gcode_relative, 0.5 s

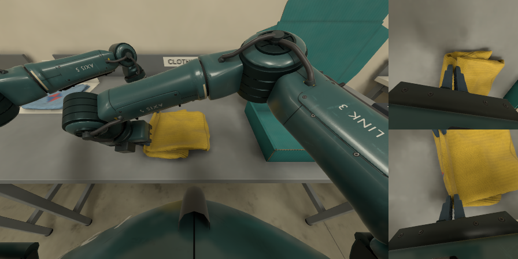R 381 157 50, 44 -11 -89, 1 -99 13, 6. L 548 156 51, 0 -26 -96, 0 -96 26, 6. Base. Head 0 45. Camera 110 0 380, 71 0 -71, 0 -100 0

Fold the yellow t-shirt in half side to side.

T1 G91 G1 X-0.3 Y6.4 Z-12.8 A-1.0 B-0.4 C-0.1 S5.2
T2 G91 G1 X-0.7 Y6.6 Z-12.9 A-0.5 B0.1 C0.0 S5.7
